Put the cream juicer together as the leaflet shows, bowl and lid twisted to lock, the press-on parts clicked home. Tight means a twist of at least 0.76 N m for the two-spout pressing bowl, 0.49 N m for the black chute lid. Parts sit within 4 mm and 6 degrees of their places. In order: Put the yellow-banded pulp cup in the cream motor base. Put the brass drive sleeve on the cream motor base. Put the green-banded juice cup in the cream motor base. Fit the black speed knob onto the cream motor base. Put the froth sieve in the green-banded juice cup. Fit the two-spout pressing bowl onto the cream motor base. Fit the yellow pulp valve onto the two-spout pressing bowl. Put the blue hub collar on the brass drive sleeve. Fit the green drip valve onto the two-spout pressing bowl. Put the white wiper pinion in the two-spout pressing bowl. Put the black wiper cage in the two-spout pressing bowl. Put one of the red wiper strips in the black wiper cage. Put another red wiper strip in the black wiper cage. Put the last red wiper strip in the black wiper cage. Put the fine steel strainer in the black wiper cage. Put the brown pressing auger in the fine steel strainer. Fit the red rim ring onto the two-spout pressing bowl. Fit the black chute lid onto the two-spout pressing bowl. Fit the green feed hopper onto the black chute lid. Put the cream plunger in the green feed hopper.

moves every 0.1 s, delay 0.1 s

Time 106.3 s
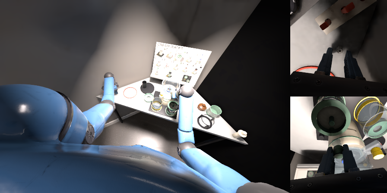C556 R556661357499590543400501497023e555648263 L424704399500600506456495590030e440633320

R500512501 L501508504
R500502500
R500500500
hold
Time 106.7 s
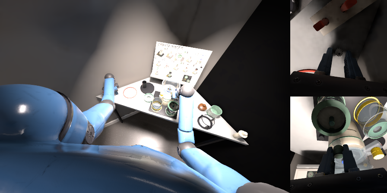C556 R555661354499591541400500497023e555648261 L423706398499600505456495590030e440633318

R500500500 L500499499
hold
R500500500500500500533 L500500500500500500470
hold
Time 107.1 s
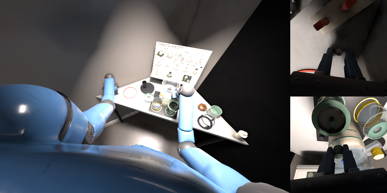C556 R555661355499591540400500497023e555647262 L423706398499600505456495590030e440633318

hold
hold
hold
hold
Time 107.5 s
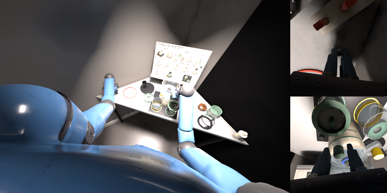C556 R555661355499592540400500497047e555647262 L423706398500600505456495590012e440633318

hold
hold
R500497499 L501497500
R503484498 L504484498500497500500
R508472495 L509471496500495500500
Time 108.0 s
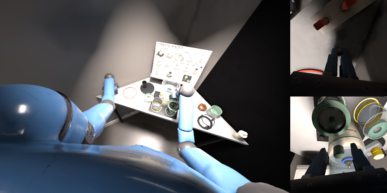C556 R555661355499591540400500497056e555647262 L423706398499600505456495590012e440633318

R518474487 L520465492499493500500
R527485479 L531466487499491499500
R535500474498501500500 L538470484499491499500
R540511472497503500500 L542473482499491500500
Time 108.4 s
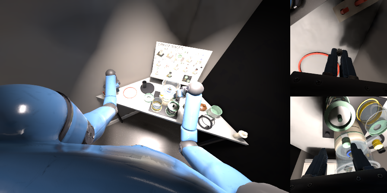C556 R563651349499591541400500497056e558647263 L432692395499600505446495584012e444638313

R542518473496505500500 L544475482499491500500
R543521474494507499500 L544477483499490499500
R543522477493508499500 L543477484501490498500
R544523479493508500500 L543477485504491498500
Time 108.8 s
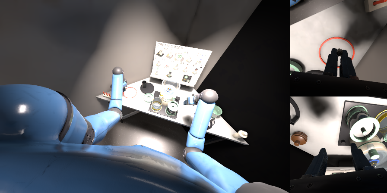C556 R581658338502594535400500505056e562649255 L450680388499600505435496576012e451642308

R545522481493507501500 L544476487508491498500
R545522482492505501500 L545476487510491496500
R545522483494502501500 L545476487510491495500
R545522485497500501500 L545476488509491494500
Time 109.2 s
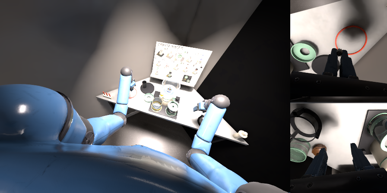C556 R601668329503597523401500514056e568650253 L470669381501599516424491565012e458645300

R545523487499500500500 L545476489507491492500
R543524488 L545477490506492491500
R535525490 L545477490505492491500
R525524492 L546476490505492491500
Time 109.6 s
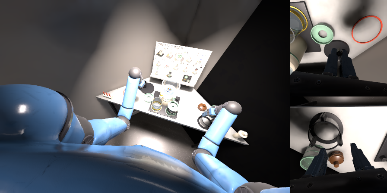C556 R621679323502598521401499515056e574649252 L490659376509595528415492552012e464646296

R513515496 L546476491503492491500
L546476493502493490500
L547476495501493490500
L547477498499493491500
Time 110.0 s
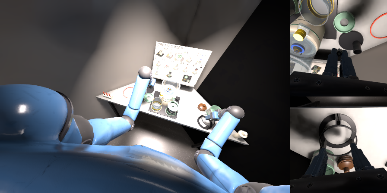C556 R628685321502598521401499515056e575649251 L511648373518592535409502541012e471644297

R499500500 L547479502498495494500
L546481508497498497500
L544486516494500501500
L540492521491500504500
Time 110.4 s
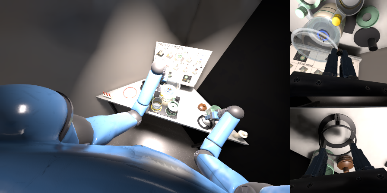C556 R628685321503598521401500515056e575649251 L532639374523591534407511534012e483637304

L530502519489500507500
L519509513488500509500
L514512509488500510500
L513515508488501509500
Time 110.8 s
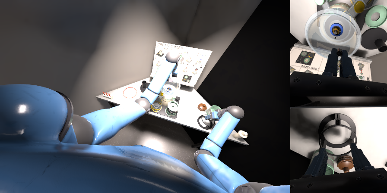C556 R628685321503598521401500515056e575649251 L546639381513597518406507532012e495621316

L513527508490500508500
L512540508493500506500
L508544506496500503500
L503539503
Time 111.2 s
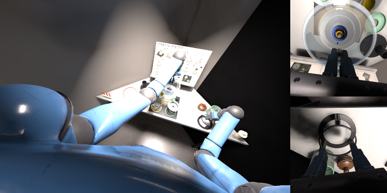C556 R628685321503598521401500515056e575649251 L552651385501600503405500532012e502608323

L500523501
hold
hold
L500500499
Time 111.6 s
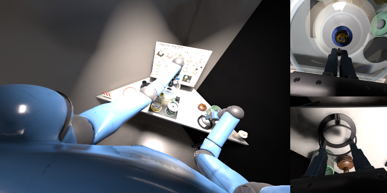C556 R628685321503598521401500515056e575649251 L553662386500600502405500532012e502607323

hold
L500500500
hold
L500500500
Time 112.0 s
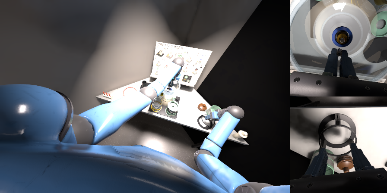C556 R628685321503598521401500515056e575649251 L553662386500600502405500532012e502607323

L500502500
L500504500
L500505500
L499506500
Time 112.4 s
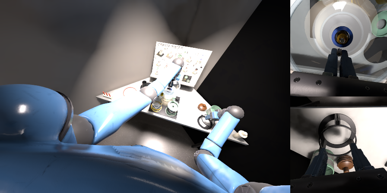C556 R628685321503598521401500515056e575649251 L553663386500600502405500532012e502607323

L500506500
L500505499
L500503499
hold
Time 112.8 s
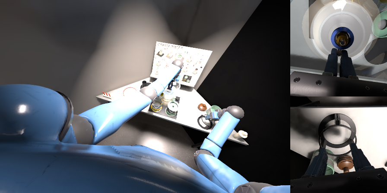C556 R628685321503598521401500515056e575649251 L553665386500600502405500532012e502607323

hold
R501507500
R501515500
R500518500
R500516500
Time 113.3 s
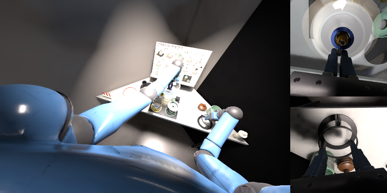C556 R628689321503598521401500515056e575649250 L553665386500600502405500532012e502607323

R500514500
R500511500
R500506500
hold
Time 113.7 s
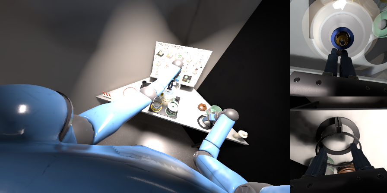C556 R628695321503598521401500515056e574649250 L553665386500600502405500532012e502607323

hold
R500499500500500500518 L500501500500500500512
hold
hold
R500500500 L500500500
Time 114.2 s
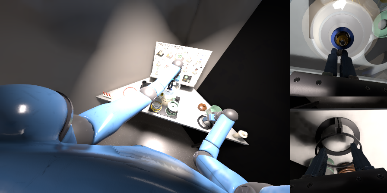C556 R628696321503598521401500515056e574649250 L553666386500600502405500532019e502607323

hold
hold
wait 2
R500498500 L500498500
R500492500e500492500 L500492500e499493500
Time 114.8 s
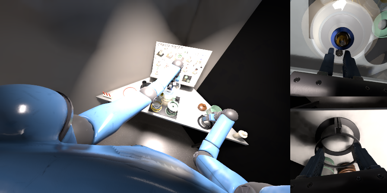C556 R628696321503598521401500515070e574649250 L553666386500600502405500532024e502607323

R500483500e500483500 L500484500e499485500
R499477500e500479500 L499477499e500480500
R499473499e500479501 L499473499e500480500
R500476499e500480500 L499476499e500480500
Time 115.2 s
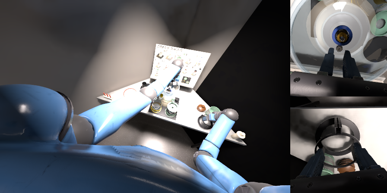C556 R628695321503598521401500515070e574649250 L553665386500600502405500532024e502607323

R500480500e500480500 L500480500e500480500
R500482500e500480500 L500482500e500480500
R500480500e500480500 L500480500e500480500
R500480500e500480500 L500481500e500480500
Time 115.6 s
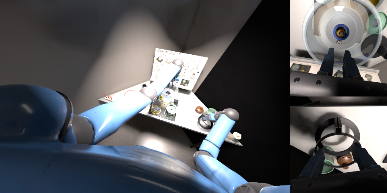C556 R628694321503598521401500515070e574649250 L553664386500600502405500532024e502607323

R500485500e499480500 L500485500e500481500
Re499487500 Le500488500
hold
hold
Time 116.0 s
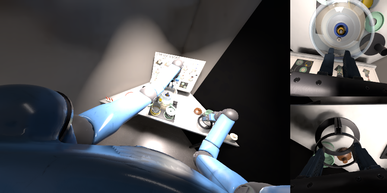C556 R628696321503598521401500515070e574649250 L553666386501600502405500532024e502607323

R500498500
hold
hold
R497483501 L492488499
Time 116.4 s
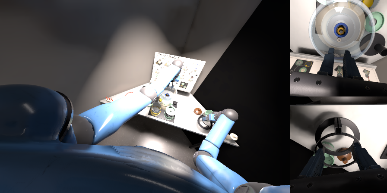C556 R628696321503598521401500515070e574649249 L553666386500600502405500532024e502607323

R493467504 L483478499500499500500
R486459511 L469483499501493500500
R479459516 L456494500501487499500
R473463521 L449504500501484499500
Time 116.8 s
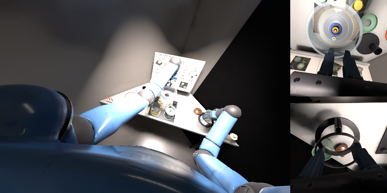C556 R625684323503598521401500515070e574649252 L545659386500600503404500527024e497614322

R469468524 L447509500501483500500
R467473526 L448513499501483501500
R466476527 L449515500501483501500
R465478528502500499500 L450515499501483500500
